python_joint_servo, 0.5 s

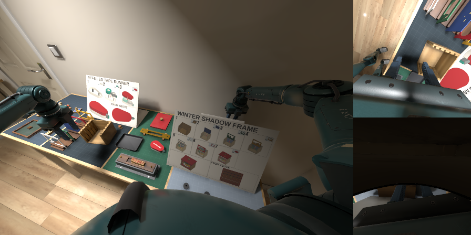R joints 88 56 -120 58 -75 58 -162, 523 -509 92, 8 -3 -100, -33 -94 0, 34. L joints 76 37 -73 52 76 -90 86, 598 351 177, -1 0 -100, 96 -29 -1, 54. Torso joints 496. Base. Head -17 43. Camera 109 -24 609, 70 -21 -68, -29 -96 0
right.servo_j([1.527, 0.970, -2.099, 1.007, -1.300, 1.007, -2.820])
right.gripper.move(0.034)
left.servo_j([1.318, 0.647, -1.268, 0.908, 1.322, -1.567, 1.509])
left.gripper.move(0.054)
torso.move(0.496)
base.move(0.000, 0.000, 0.000)
head.move(-0.295, 0.751)

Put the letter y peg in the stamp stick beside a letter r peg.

right.servo_j([1.373, 0.892, -2.060, 0.868, -1.250, 0.917, -2.884])
